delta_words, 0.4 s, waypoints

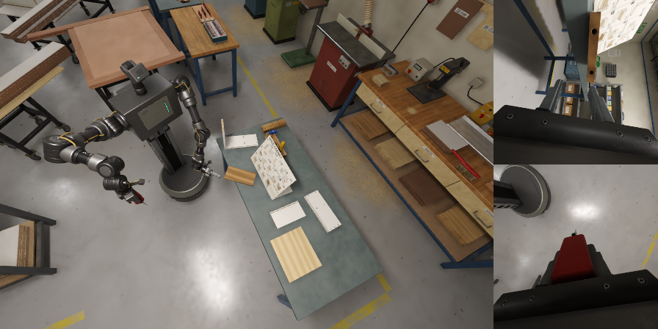R -557 1079 370, 0 100 1, 63 1 -78, 42. L -176 1590 741, 91 17 -38, 6 -96 -28, 45. Base. Camera 1575, 3 88 48, 100 -4 0

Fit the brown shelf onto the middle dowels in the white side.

R right 1 up 1 away 1 tipaway 0 close 10 L right 14 up 21 away 40 tipnear 16 ccw 8 tipright 5 B500500500
